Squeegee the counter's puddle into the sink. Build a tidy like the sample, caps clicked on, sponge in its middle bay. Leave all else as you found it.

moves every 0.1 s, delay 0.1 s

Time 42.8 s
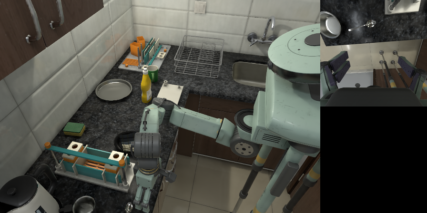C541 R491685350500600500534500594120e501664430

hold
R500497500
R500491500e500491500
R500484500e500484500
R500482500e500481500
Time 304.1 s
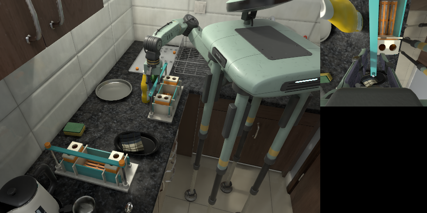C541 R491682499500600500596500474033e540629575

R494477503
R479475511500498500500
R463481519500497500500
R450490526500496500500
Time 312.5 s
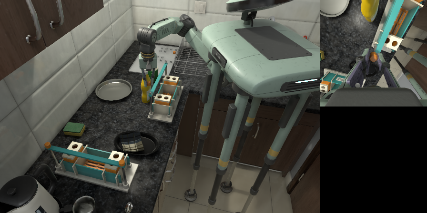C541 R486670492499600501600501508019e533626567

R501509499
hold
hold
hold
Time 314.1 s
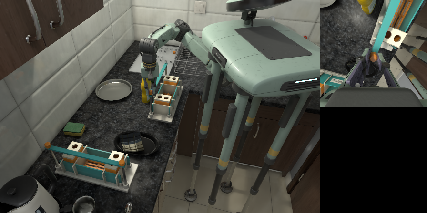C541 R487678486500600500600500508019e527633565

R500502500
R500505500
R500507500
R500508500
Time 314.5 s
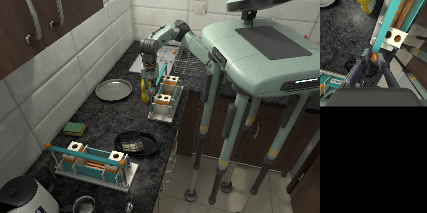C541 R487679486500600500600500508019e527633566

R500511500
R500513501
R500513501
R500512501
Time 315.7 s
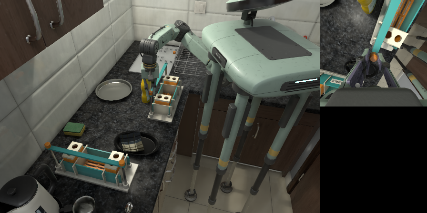C541 R487680486500600500600500508019e527634566

hold
hold
hold
hold
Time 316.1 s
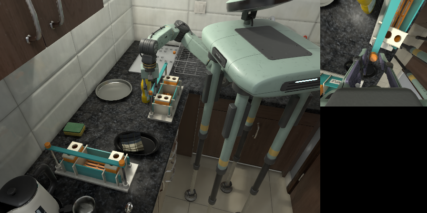C541 R487680486500600500600500508030e527634566

R500498500
R501487502500501500500
R504477506500502501500
R514477520500506501500
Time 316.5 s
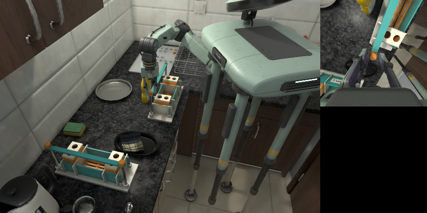C541 R487676486500600500600500507030e527633566

R525485535500511499500
R533495547501515497500
R537502552501516495500
R538505554500517498500
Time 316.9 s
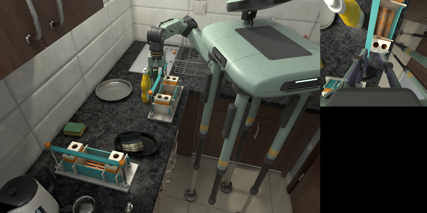C541 R498671501502600500600498491030e538631575

R536505553500517502500
R536505555500517500500e574500530
R535505556500517496500e573497520
R532505557500517495500e573499514
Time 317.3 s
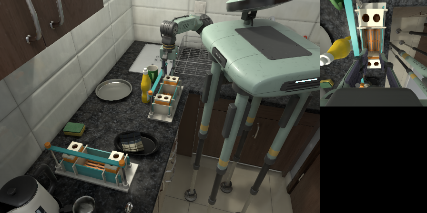C541 R513673523502600499595498468030e564634590

R529506557500517498500e573501507
R525505559501518501500e571506504
R523505561502518504500e571504496
R520505562502518503500e563502491
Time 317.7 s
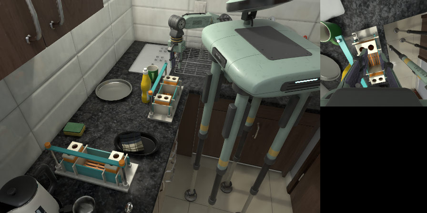C541 R524675547502600498584497446030e594635594

R518505563502518501500e551503490
R515505563501518500500
R513506563501518500500
R513505563501518500500
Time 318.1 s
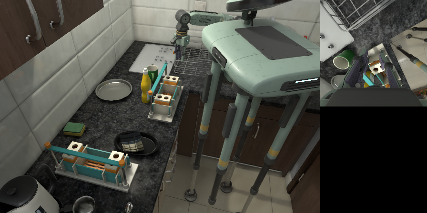C541 R531677572500600499567500426030e616638591

R512505563501518500500
R510505564501518499500
R507506564501517499500
R504505565501518500500e496501502
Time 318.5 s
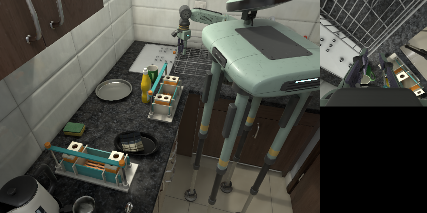C541 R536679598500600499546499411030e623642590

R501505565501518500500e490500504
R498505565501517500500e482500507
R495506565501517500500e476501509
R492506565502517500500
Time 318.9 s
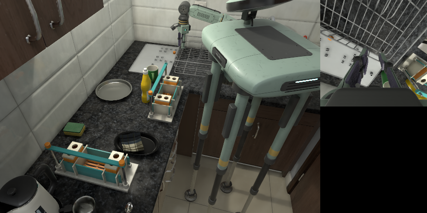C541 R537681624500600498523498403030e620642591

R489505565502517500500
R487505564501517500500
R486507562501516500500e449504510
R486512558502515499500e445506508
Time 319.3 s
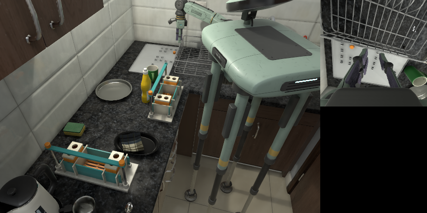C541 R534683650499600498499498400030e605644596

R486519556502515499500e440510504
R487533547503512500500
R490545538504510501500
R493552524503506500500
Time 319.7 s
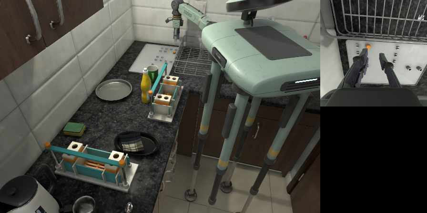C541 R530695673499600500479500402030e579651599

R495553512500503499500
R495544504
R497533501
R498517500
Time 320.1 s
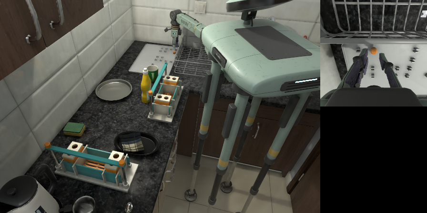C541 R528712677500600500476500403030e575660600

hold
R499501500
hold
hold
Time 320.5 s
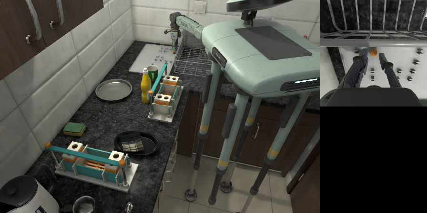C541 R528715677500600500476500403030e576662600

R500506499
R500514498
R500518498e505504502
R499515499e503504501
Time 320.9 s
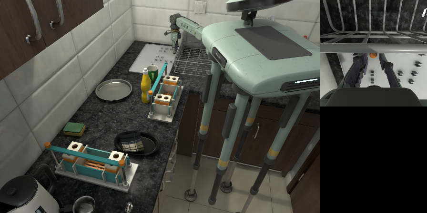C541 R528719676500600500476500403030e577663601

R499508500
hold
R500501500
hold
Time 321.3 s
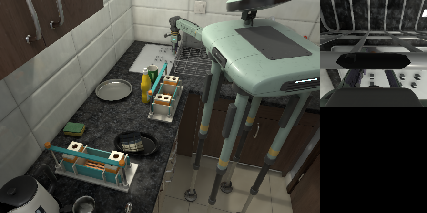C541 R528722676500600500476500403030e578664601

R500500500500500500481
R500500501
hold
R500500501
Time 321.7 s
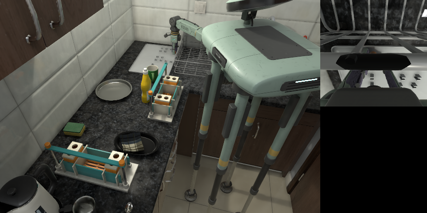C541 R528722676500600500476500403021e578665601

hold
hold
hold
R500499500
